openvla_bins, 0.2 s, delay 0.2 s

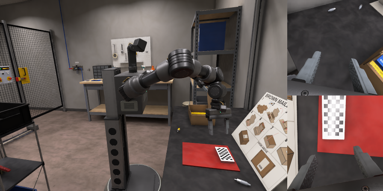R 381 186 790, 6 100 6, -100 6 -4, 67. L 576 -37 1343, 46 76 -46, -83 18 -53, 53. Base. Camera 476, -5 -97 -24

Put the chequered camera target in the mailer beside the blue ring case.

127 132 114 128 143 131 156 128 128 128 128 128 128 123 128 128 128
